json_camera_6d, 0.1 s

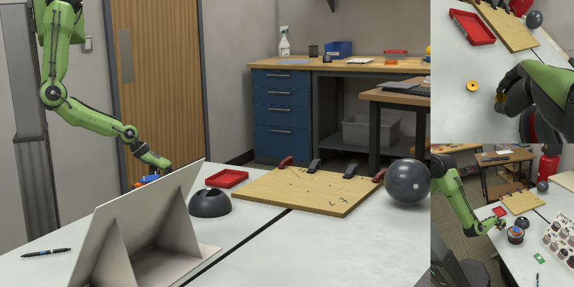R -187 153 2063, 6 97 24, 99 -2 -14, 17, tips 15 31 124, 24 64 125, 6 63 125, -10 43 56. Base. Camera 1446, -5 -97 -25
{"arm": {"position": [-0.187, 0.153, 2.063], "rotation": [0.131, -0.249, 0.960, 0.990, -0.024, -0.141], "gripper": 0.017, "thumb": [0.015, 0.031, 0.124], "index": [0.024, 0.064, 0.125], "middle": [0.006, 0.063, 0.125], "ring": [-0.010, 0.043, 0.056]}, "base": [0.000, 0.000, 0.000]}

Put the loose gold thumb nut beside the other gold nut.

{"arm": {"position": [-0.180, 0.172, 2.072], "rotation": [0.119, -0.249, 0.961, 0.991, -0.027, -0.130], "gripper": 0.003, "thumb": [0.015, 0.043, 0.120], "index": [0.023, 0.057, 0.123], "middle": [0.006, 0.059, 0.123], "ring": [-0.010, 0.043, 0.056]}, "base": [0.000, 0.000, 0.000]}
